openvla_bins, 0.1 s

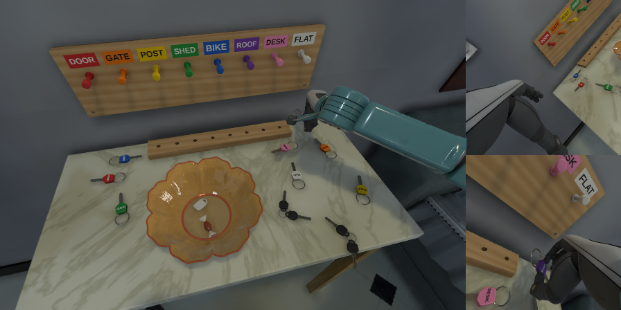R 212 -101 644, 2 42 91, 14 -90 41, 12, tips 18 28 106, 18 65 107, 6 44 68. L -467 39 316, 0 66 75, 7 75 -66, 96, tips 15 12 123, 21 -106 124, 4 -106 125. Base. Head -13 49. Camera 504, 0 -66 -75

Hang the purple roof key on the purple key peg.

120 125 121 133 125 141 25 128 128 128 128 128 128 128 128 128 128 128 128 128 128 128 255 128 128 128 128 128 128 128 128 128 128 128 128 128 128
